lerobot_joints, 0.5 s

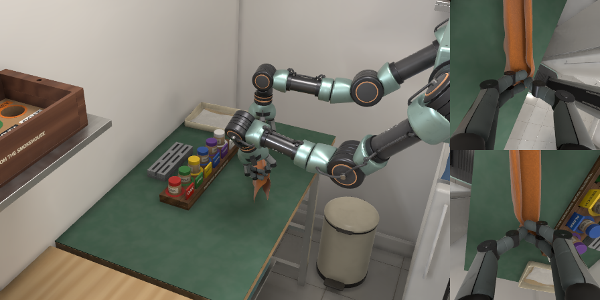R joints 45 -13 48 -8 -93 -16, 628 -113 153, 1 1 -100, 91 42 1, 0, tips 0 -5 142, 12 7 145, -12 5 144. L joints 33 -9 65 19 -105 35, 546 65 153, -16 -43 -89, -87 -36 33, 0, tips 0 7 142, 12 -5 145, -12 -6 144. Torso joints 869. Base. Camera 88 1354 1106, 35 -77 -54, -90 -43 2
{"right_j1.pos": 44.8, "right_j2.pos": -12.7, "right_j3.pos": 48.1, "right_j4.pos": -8.5, "right_j5.pos": -93.0, "right_j6.pos": -16.5, "right_grip.pos": 0, "right_thumb_x.pos": 0.0, "right_thumb_y.pos": -4.8, "right_thumb_z.pos": 142.3, "right_index_x.pos": 11.5, "right_index_y.pos": 6.6, "right_index_z.pos": 145.0, "right_middle_x.pos": -11.5, "right_middle_y.pos": 5.4, "right_middle_z.pos": 144.3, "left_j1.pos": 32.9, "left_j2.pos": -8.8, "left_j3.pos": 64.8, "left_j4.pos": 19.4, "left_j5.pos": -104.8, "left_j6.pos": 34.9, "left_grip.pos": 0, "left_thumb_x.pos": 0.0, "left_thumb_y.pos": 6.8, "left_thumb_z.pos": 142.2, "left_index_x.pos": 11.5, "left_index_y.pos": -4.5, "left_index_z.pos": 145.4, "left_middle_x.pos": -11.5, "left_middle_y.pos": -6.4, "left_middle_z.pos": 144.2, "t1.pos": 868.8, "forward.pos": 0.0, "left.pos": 0.0, "turn_left.pos": 0.0}

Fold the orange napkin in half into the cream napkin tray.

{"right_j1.pos": 44.4, "right_j2.pos": -12.7, "right_j3.pos": 49.0, "right_j4.pos": -8.5, "right_j5.pos": -93.4, "right_j6.pos": -16.6, "right_grip.pos": 0, "right_thumb_x.pos": 0.0, "right_thumb_y.pos": 11.1, "right_thumb_z.pos": 133.3, "right_index_x.pos": 11.5, "right_index_y.pos": -7.2, "right_index_z.pos": 138.6, "right_middle_x.pos": -11.5, "right_middle_y.pos": -7.3, "right_middle_z.pos": 138.2, "left_j1.pos": 32.6, "left_j2.pos": -8.8, "left_j3.pos": 65.5, "left_j4.pos": 19.4, "left_j5.pos": -105.1, "left_j6.pos": 34.9, "left_grip.pos": 0, "left_thumb_x.pos": 0.0, "left_thumb_y.pos": -8.5, "left_thumb_z.pos": 134.0, "left_index_x.pos": 11.5, "left_index_y.pos": 9.7, "left_index_z.pos": 137.9, "left_middle_x.pos": -11.5, "left_middle_y.pos": 5.5, "left_middle_z.pos": 138.6, "t1.pos": 868.8, "forward.pos": -0.2, "left.pos": 0.1, "turn_left.pos": 0.4}
